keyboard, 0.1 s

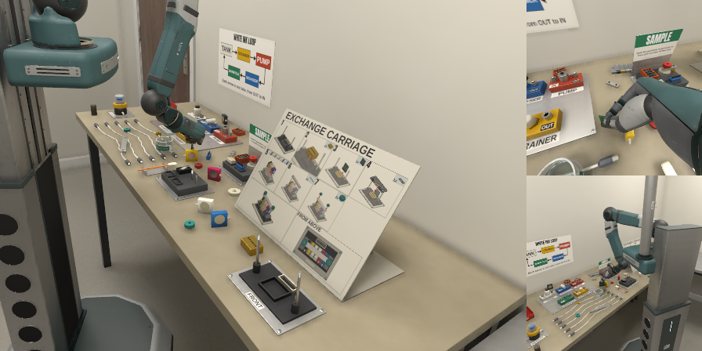R -205 488 1292, -11 76 65, 99 17 -3, 0, tips 15 36 124, 17 48 124, 6 45 63. Base. Camera 541, 3 42 91, 100 -7 0

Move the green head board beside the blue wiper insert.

> d1 f4 thumb 0 -2 1
